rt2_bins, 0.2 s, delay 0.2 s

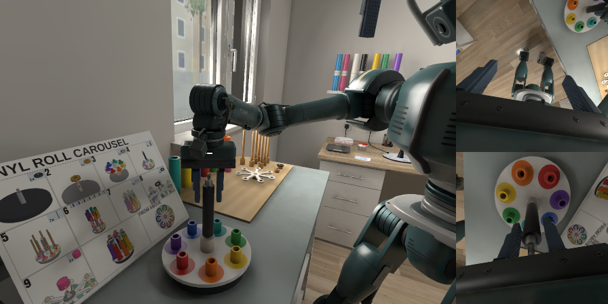R 579 -125 179, -1 0 -100, 97 -23 -1, 36. L 401 115 503, 0 0 -100, 0 -100 0, 110. Base. Camera 699 343 426, -31 -91 -29, -95 32 4

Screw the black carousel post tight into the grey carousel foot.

0 129 128 128 130 128 209 171 128 128 128 128 128 128 0 128 128 128
